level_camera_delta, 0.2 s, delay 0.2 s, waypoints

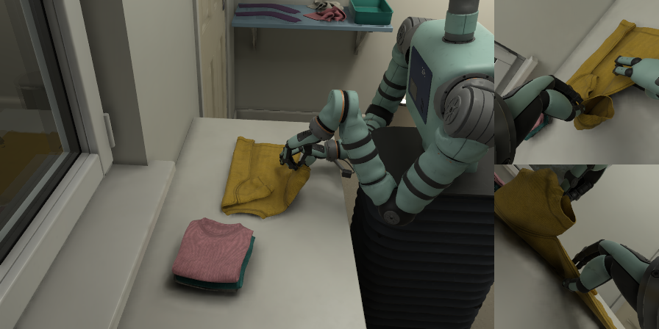R 126 714 1006, -72 69 -1, -69 -72 -1, 30, tips 12 18 104, 18 60 105, 3 61 105. L 139 639 901, 5 100 -1, 100 -5 -8, 0, tips 13 -37 102, 18 -48 104, 3 -46 103. Base. Camera 1542, 1 58 82, 100 -1 0

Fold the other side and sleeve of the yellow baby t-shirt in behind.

R505499530500500500499t500500500i500500500m500499500 L500500501500500501500t501491496i499508497m500501500 B500500500
